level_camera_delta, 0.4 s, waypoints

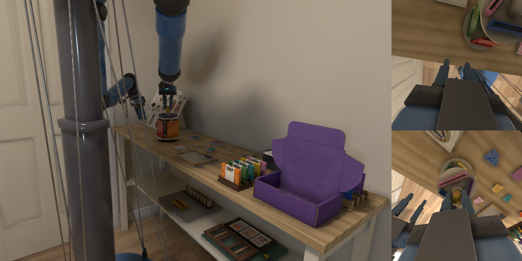R -155 218 1470, 0 100 1, 100 0 -10, 24. L -304 279 1459, 24 95 18, 59 1 -81, 36. Base. Camera 1253, 0 23 97, 100 -2 0

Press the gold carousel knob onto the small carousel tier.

R501498500499500500476 L500501503500500500500 B500500500
